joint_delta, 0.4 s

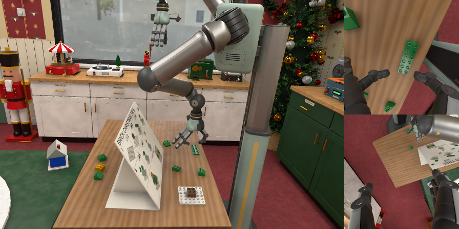R joints 138 19 -105 115 -71 42 97, 410 -39 526, 0 0 -100, 0 100 0, 126, tips 0 -75 145, 23 74 147, 0 74 147, -23 74 147. L joints 56 19 -120 121 -70 -47 -140, 177 88 45, -3 0 -100, -87 -49 2, 47, tips 0 33 128, 23 -103 129, 0 -32 131, -23 -100 131. Torso joints 864. Base. Camera 64 1167 621, 20 -91 -36, -97 -24 6

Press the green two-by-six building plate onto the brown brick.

R500500500500500500500500 L494456480472509488411501t500501501i500500500m500500500r500497497 B500500500
